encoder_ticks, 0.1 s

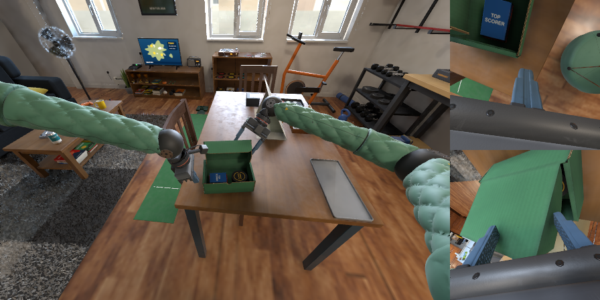R joints 70 43 -72 99 -63 82 -122, 720 -87 173, -40 56 -73, -21 -83 -52, 85. L joints 110 47 -125 135 78 -51 2, 563 113 134, 13 -26 -96, -99 -8 -11, 0. Torso joints 624. Base. Head 0 40. Camera 148 0 642, 76 0 -65, 0 -100 0
2842,2533,1227,3179,1329,2983,660,85,3303,2584,628,3581,2937,1467,2075,0,624,0,0,2048,2046,2504

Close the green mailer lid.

2815,2565,1238,3235,1298,2914,642,85,3303,2541,632,3595,2895,1446,2152,0,624,0,0,2048,2046,2504
